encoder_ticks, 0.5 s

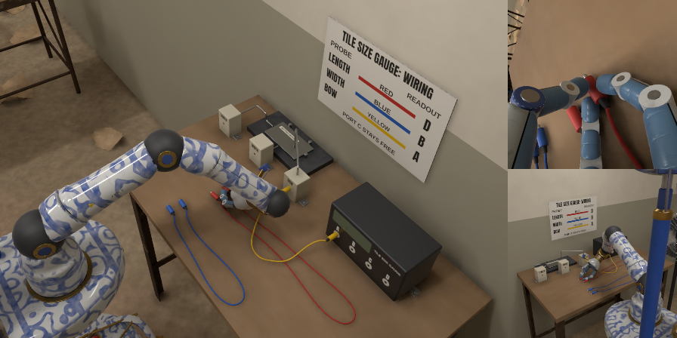R joints 10 60 -21 78 -115 -90 -146, 572 -1 16, -1 83 -55, 1 -55 -83, 11, tips 0 -12 147, 14 5 147, -13 5 147. Torso joints 497. Base. Camera 25 -820 1166, 42 53 -73, 80 -61 1
2157,2734,1815,2932,745,1026,391,11,0,-12,147,14,5,147,-13,5,147,497,0,0,2048

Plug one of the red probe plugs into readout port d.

2157,2732,1815,2932,744,1025,394,0,0,-7,144,3,2,141,-3,1,141,497,0,0,2048
